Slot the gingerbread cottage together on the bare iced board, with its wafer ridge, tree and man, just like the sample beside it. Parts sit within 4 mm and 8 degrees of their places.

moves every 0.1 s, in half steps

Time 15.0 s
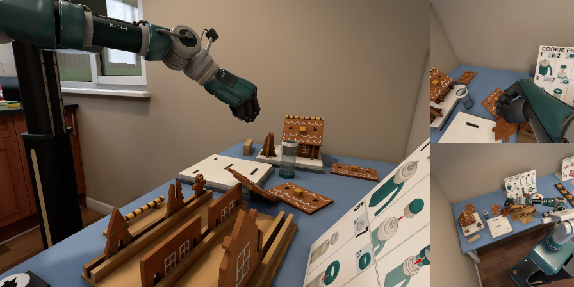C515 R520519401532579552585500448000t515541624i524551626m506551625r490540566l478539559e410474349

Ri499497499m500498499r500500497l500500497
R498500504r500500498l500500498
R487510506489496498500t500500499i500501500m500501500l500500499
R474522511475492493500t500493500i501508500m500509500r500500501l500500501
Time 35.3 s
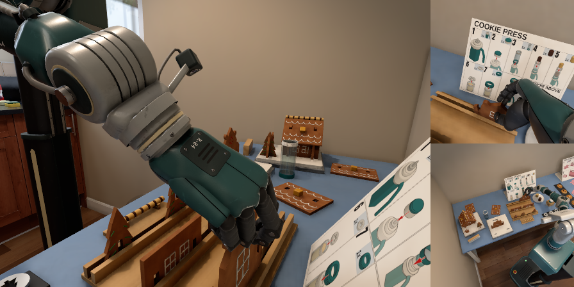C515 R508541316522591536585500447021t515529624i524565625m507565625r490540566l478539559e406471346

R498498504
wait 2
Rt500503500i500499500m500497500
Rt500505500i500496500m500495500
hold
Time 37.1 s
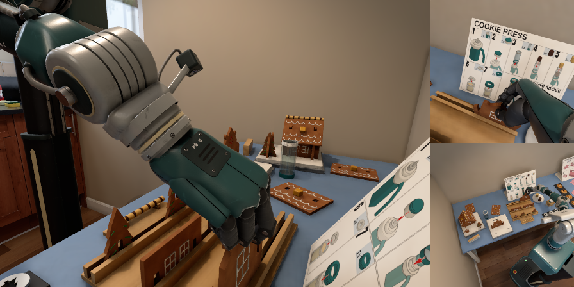C515 R509541316522591536585500447003t515537624i523555625m506555625r490540563l479539557e406472346

R498474504i499491496m499490495r500500497l500500498
R496452505l500500498
R499436516r500500497l501501498
R503428532r500500497l501501498
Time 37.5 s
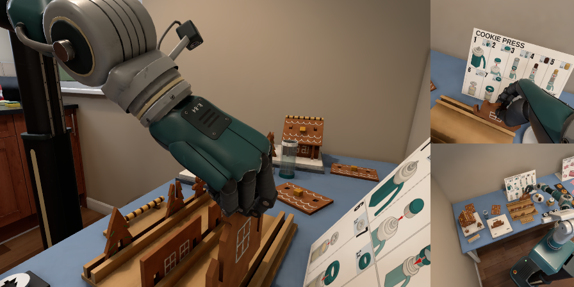C515 R509531318522591535585500447003t515537624i524555625m505555625r491540560l479540555e403467343

R513434567
R520444601r500501497l500500498e489466488
R523460623e503476493
R525472629
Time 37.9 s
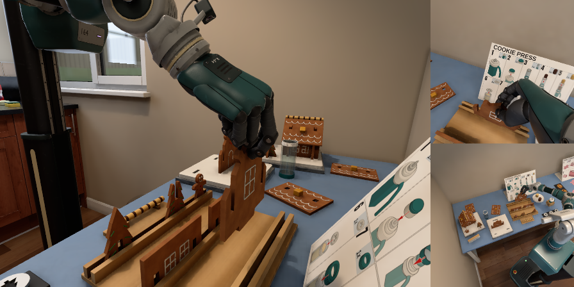C515 R513521339522591535585500447003t515537624i524555625m505555625r491541557l479540552e399460341

R526484634t502517494r499501499l500501499
R527490635
R527492635
R527496635r500502499l500501499
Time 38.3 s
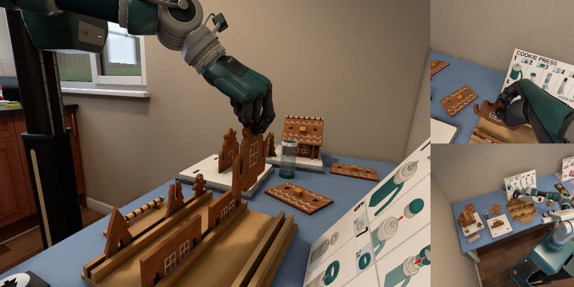C515 R519519368522591535585500447003t515537624i524555625m505555625r490542557l479541552e405463343

R526500634e554526528
R526504634e559528535
R526506634e564532543
R526510634e566536552
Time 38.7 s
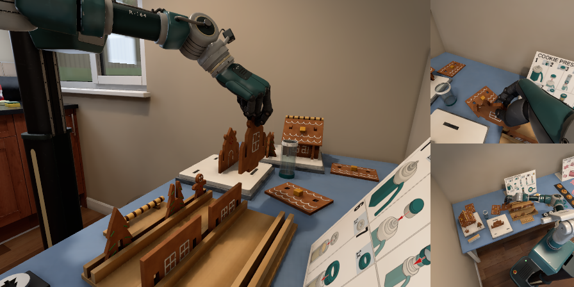C515 R525520397522591535585500447003t515537624i524555625m505555625r490543556l478542551e418469351

R526514634e569536559
R523520630e566536566
R522526624e562536571
R521530613e553534572
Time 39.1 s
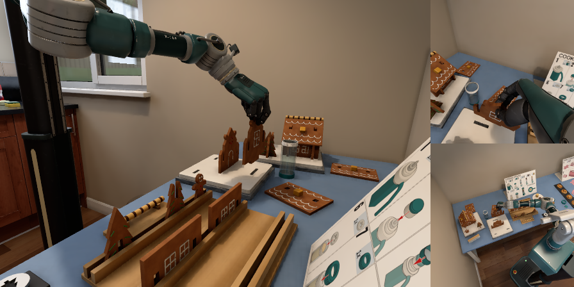C515 R531525424522591536585500447003t515537624i524555625m505555625r490543556l478542551e432477364

R514536578499500498500e535530556
R506538543
R500534514
R498528504
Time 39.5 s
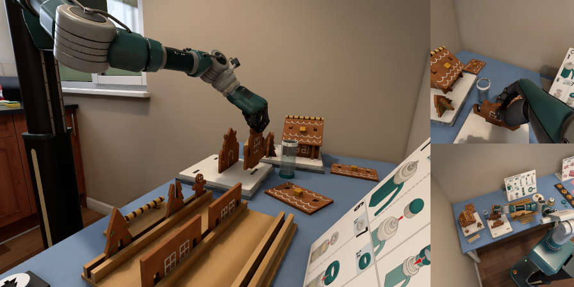C515 R533533432522591535585500447003t515537624i524555625m505555625r490543556l478542551e437482373

R497518502
hold
hold
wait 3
R498500501
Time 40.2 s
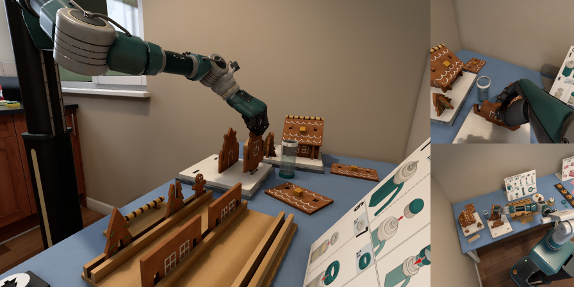C515 R533535432522591535585500447003t515537624i524555625m505555625r490543556l478542551e436484374

R500500500
Rt501517493i497491496
R498498501
hold
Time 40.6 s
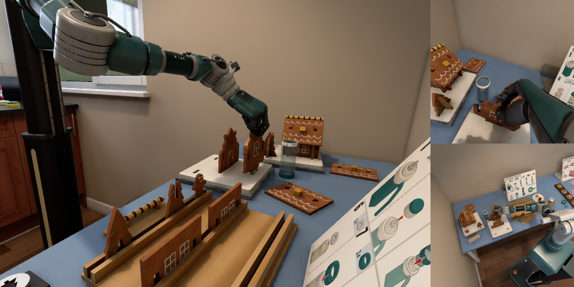C515 R533535432522591535585500447003t515537624i523555625m505555625r490543556l478542551e436484374

hold
R500500503498494501500
R500502503498490501500
R501500502498490501500
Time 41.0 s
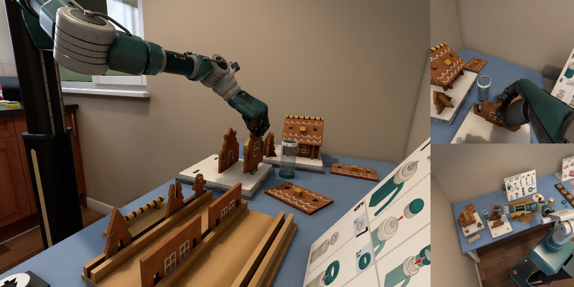C515 R533535432520591536587500450003t515537624i523555625m505554625r490543556l478542551e436483373

R500500503498492501500
R500500503
hold
hold
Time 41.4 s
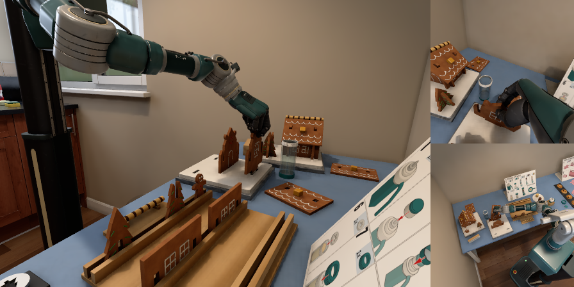C515 R533536432519592536589500453003t515537624i523555625m505554625r490543556l478542551e437483373

hold
R498500501
R501502502
R501502502500498500500
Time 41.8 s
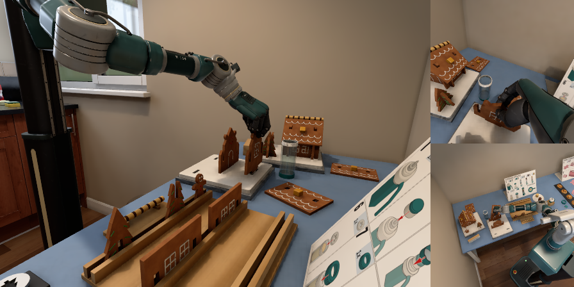C515 R533536432519592536588500453003t515537624i523555625m505554625r490543556l478542551e437483374

R500502503
R500504503
R498506504
R495510503
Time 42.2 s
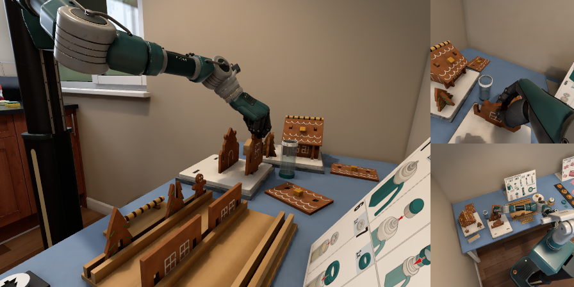C515 R534537432519591536589500454003t515537624i523555625m505554625r490543556l478542551e437483374

R498498501t500517494i499491497
hold
hold
hold
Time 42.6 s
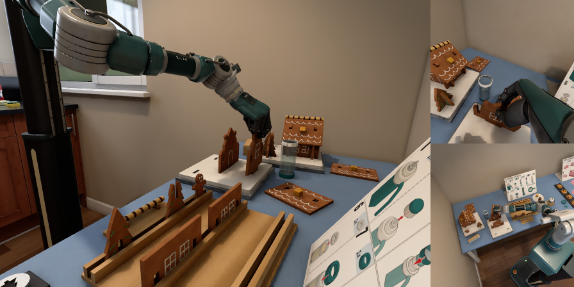C515 R534537432518592536589500454003t514536624i523554625m505554625r490543556l478542551e437483374

hold
hold
R498498504499502498500
R501494504499504498500
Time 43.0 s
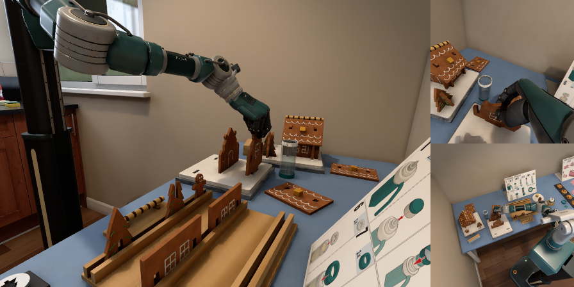C515 R534536432519592535588500453003t514536624i523554625m505554625r490543556l478542551e437483374

R501494504500504500500
hold
hold
R498502501
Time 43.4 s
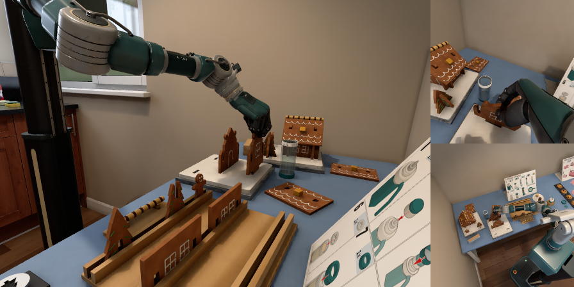C515 R534536432519592535588500452003t514536624i523554625m505554625r490543556l478542551e437483374

R498504501
R498506504
R495510503499500498500
R498498501500500500500
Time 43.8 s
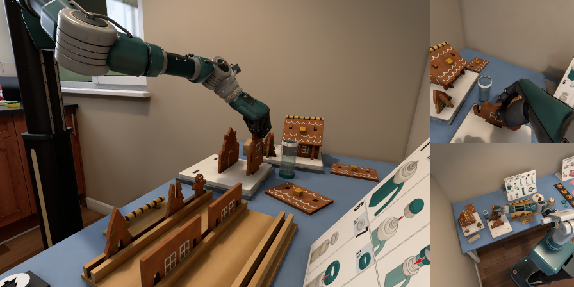C515 R534537432520591535588499452003t514536624i523554625m505554625r490543556l478542551e437484374

hold
hold
hold
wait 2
R500500503
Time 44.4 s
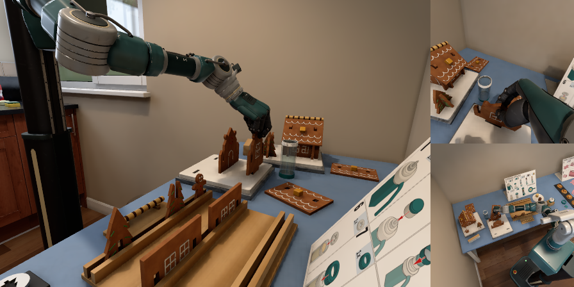C515 R534536432520591536588500452003t514536624i523554625m505554625r490543556l478542551e437483374

R499498506499502498500
R496494508499504498500
R496496508
hold
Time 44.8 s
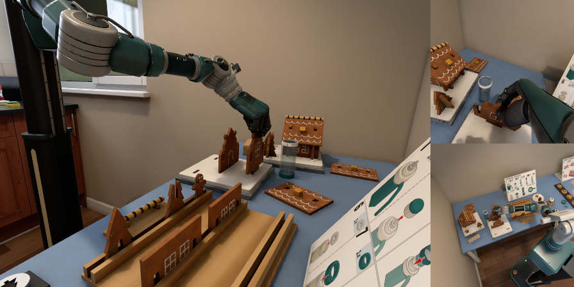C515 R534536433521591535587499451003t514536624i523554625m505554625r490543556l478542551e437484375

R498502501
R498504501
R498506501
R497508502
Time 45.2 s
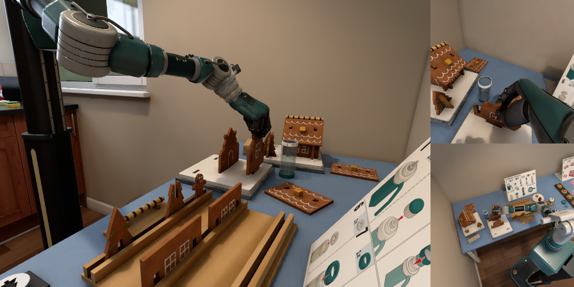C515 R534537432521591535587499451003t514536624i523554625m505554625r490543556l478542551e437484375

R498498504
hold
hold
hold
hold
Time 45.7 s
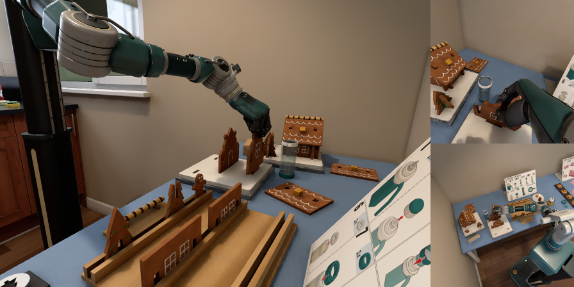C515 R534536432521591535587499451003t514536624i523554625m505554625r490543556l478542551e437484375

hold
Rt502518494i498491496m500491496
R497498502
R497496502
R497496502
hold
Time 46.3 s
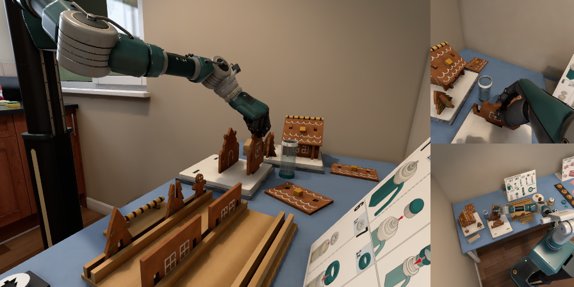C515 R534536433521591535587499451003t514536624i523554625m506554625r490543556l478542551e437484375

R497500502
R497504502
R498506501
R498508501
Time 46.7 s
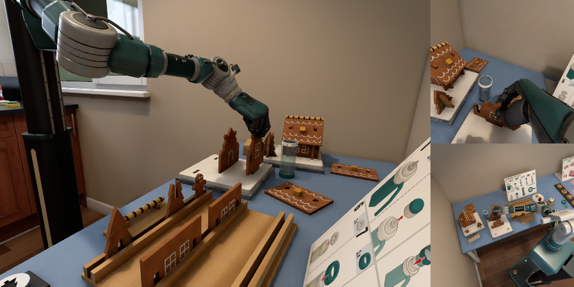C515 R534537433521591535587499451003t515536624i523554625m506554625r490543556l478542551e437484375

R498498501
R497498502
hold
hold
